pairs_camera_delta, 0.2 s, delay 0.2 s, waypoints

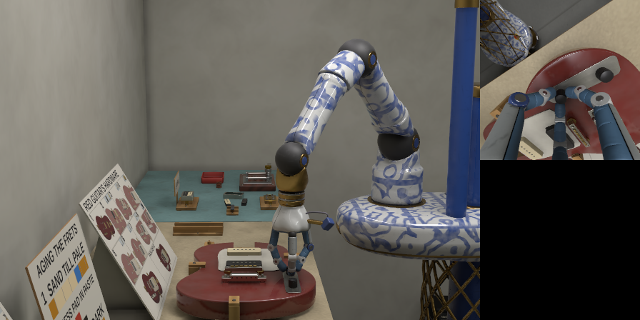R 116 244 1548, 1 98 19, -87 10 -48, 19, tips 0 -16 146, 16 9 147, -16 9 147. Base. Camera 600, -1 -98 -19

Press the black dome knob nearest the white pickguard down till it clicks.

position x=+0 y=+0 z=+0 rotation rx=-0.4 ry=+0.2 rz=+0.2 grip=+10 thumb thumb_x=+0 thumb_y=-6 thumb_z=+0 index index_x=+4 index_y=+3 index_z=+0 middle middle_x=-4 middle_y=+2 middle_z=+0 | base forward=+0 left=+0 turn_left=+0.0
